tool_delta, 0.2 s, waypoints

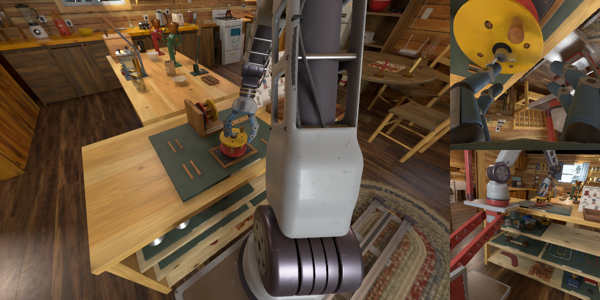R 57 416 508, -16 89 -42, 93 0 -36, 71, tips 18 -42 147, 18 45 147, -18 45 147, -18 -45 147. Base. Head -34 44. Camera 1385, 0 70 71, 100 0 0

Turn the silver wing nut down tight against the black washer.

R514498494500500500505t500497500i500501500m500500500r500500500 B500501500 E501500
